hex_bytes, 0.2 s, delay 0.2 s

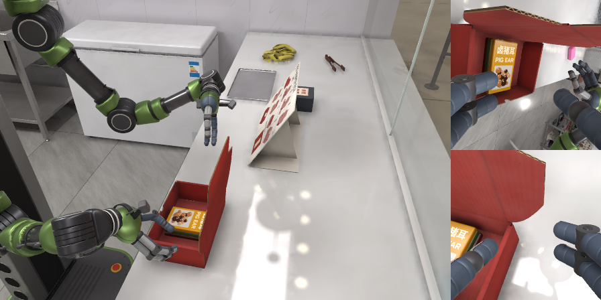R -146 680 559, 75 65 14, 16 3 -99, 50, tips 0 -34 145, 12 33 147, -12 33 147. L -60 625 910, -1 60 -80, -5 -80 -60, 50, tips 0 34 145, 12 -33 146, -12 -33 146. Base. Camera 1661, -1 60 80, 100 1 0

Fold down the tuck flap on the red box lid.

8578028448698977939AB80080080080080080080080080086D8877D773F7435709A9800800800800800800800800800800800800
